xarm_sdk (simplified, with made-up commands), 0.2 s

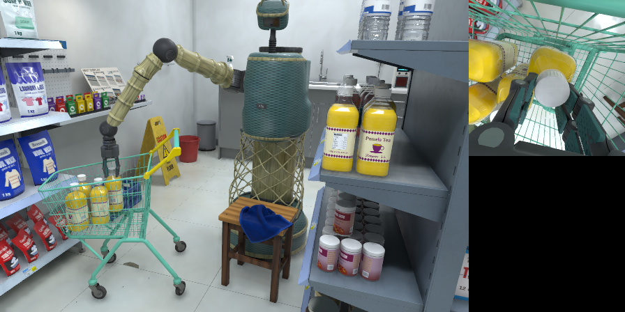R 696 -635 591, 6 4 -100, -55 84 0, 40. Base. Camera 1953 557 1195, -89 -36 -29, -38 92 2
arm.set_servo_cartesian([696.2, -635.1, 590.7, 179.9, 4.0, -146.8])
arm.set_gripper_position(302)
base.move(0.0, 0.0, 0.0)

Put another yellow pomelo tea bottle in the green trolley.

arm.set_servo_cartesian([695.3, -634.8, 571.8, 179.9, 3.8, -146.8])
arm.set_gripper_position(0)
